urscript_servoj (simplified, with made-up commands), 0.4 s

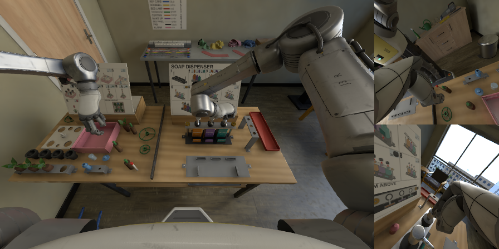R joints 101 33 -116 97 -108 98 -22, 591 -202 192, 19 -29 -94, 27 -90 33, 0, tips 22 48 87, 19 52 135, 6 47 80, -11 43 71. L joints 101 77 -122 94 -48 90 30, 464 370 272, 0 0 -100, 98 20 0, 41, tips 14 -22 134, 26 -79 136, 6 -79 135, -11 -43 71. Torso joints 790. Base. Head 0 50. Camera 132 3 684, 64 0 -77, 0 -100 0
right: servoj([1.7635, 0.5707, -2.0206, 1.6892, -1.8823, 1.7166, -0.3777])
right: rq_move(255)
right: set_thumb([0.022, 0.048, 0.087])
right: set_index([0.019, 0.052, 0.135])
right: set_middle([0.006, 0.047, 0.080])
right: set_ring([-0.011, 0.043, 0.071])
left: servoj([1.7587, 1.3383, -2.1284, 1.6390, -0.8373, 1.5753, 0.5267])
left: rq_move(154)
left: set_thumb([0.014, -0.022, 0.134])
left: set_index([0.026, -0.079, 0.136])
left: set_middle([0.006, -0.079, 0.135])
left: set_ring([-0.011, -0.043, 0.071])
set_torso([0.790])
set_base([0.000, 0.000, 0.0000])
set_head([0.0008, 0.8736])

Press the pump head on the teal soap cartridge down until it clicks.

right: servoj([1.7509, 0.5664, -2.0248, 1.6794, -1.8886, 1.7073, -0.3792])
right: set_thumb([0.023, 0.048, 0.087])
left: servoj([1.7578, 1.3336, -2.1281, 1.6337, -0.8353, 1.5770, 0.5260])
left: rq_move(153)
left: set_thumb([0.014, -0.021, 0.134])
set_base([0.000, 0.000, -0.0002])
set_head([0.0024, 0.8732])
